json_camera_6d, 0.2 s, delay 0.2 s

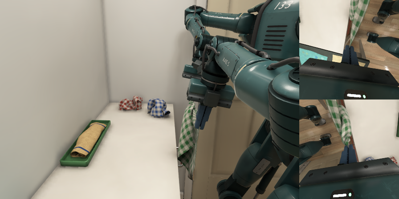R 164 -7 787, -20 95 26, -97 -22 6, 2. L 141 69 565, -16 90 41, 98 20 -5, 2. Base. Camera 1208, 0 -95 -32
{"right": {"position": [0.164, -0.007, 0.787], "rotation": [-0.116, 0.242, -0.963, -0.974, -0.219, 0.063], "gripper": 0.002}, "left": {"position": [0.141, 0.069, 0.565], "rotation": [0.128, -0.396, 0.909, 0.978, 0.203, -0.049], "gripper": 0.002}, "base": [0.000, 0.000, 0.000]}

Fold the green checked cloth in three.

{"right": {"position": [0.162, -0.007, 0.787], "rotation": [-0.116, 0.242, -0.963, -0.974, -0.218, 0.062], "gripper": 0.001}, "left": {"position": [0.139, 0.069, 0.566], "rotation": [0.128, -0.396, 0.909, 0.978, 0.202, -0.050], "gripper": 0.000}, "base": [0.000, 0.000, 0.000]}
